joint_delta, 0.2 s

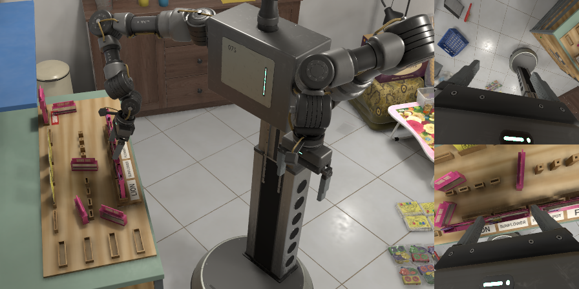R joints 73 66 -121 124 -46 -53 -15, 369 -434 147, 34 -19 -92, -49 -87 0, 100. L joints -14 138 21 114 -67 42 138, 409 433 572, 0 0 -100, 0 -100 0, 110. Torso joints 923. Base. Camera 1228 952 1439, -56 -55 -62, -71 70 2

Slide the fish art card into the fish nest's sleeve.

R509502501509482501514500 B500500500
